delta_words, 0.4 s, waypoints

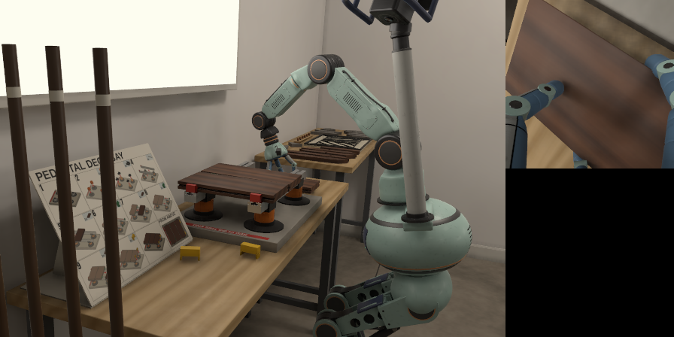R 149 447 1829, 37 91 -15, -85 40 34, 116, tips 0 -42 151, 75 28 145, -73 25 146. Base. Camera 499, 1 22 98, 100 -5 0

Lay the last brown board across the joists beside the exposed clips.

R left 8 up 130 near 30 tipaway 0 close 15t500500500i450487504m551488502 B500500500
